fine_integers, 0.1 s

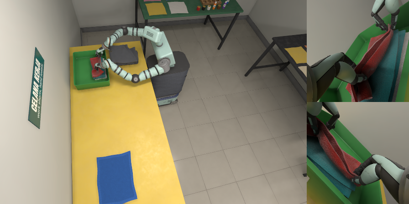R 741 -102 78, 20 8 -98, 98 6 21, 3, tips 8 28 105, 17 41 105, 3 46 106. L 774 65 80, 18 -11 -98, -84 50 -21, 3, tips 16 -24 106, 14 -41 105, 3 -39 104. Base. Camera 672 1310 1532, -20 -46 -87, -96 26 9
74054,-10200,7844,20716,22199,3061,256,830,2836,10514,1662,4145,10520,324,4559,10594,77353,6479,8020,-14923,26271,-2850,339,1615,-2398,10554,1436,-4069,10470,327,-3926,10405,0,0,0

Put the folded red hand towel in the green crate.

74054,-10231,7848,20724,22200,3063,0,1330,3836,10214,1762,4045,10420,324,4559,10494,77299,6453,8035,-15038,26207,-2832,0,1415,-3598,10254,1636,-3669,10370,327,-4426,10505,0,7,-2
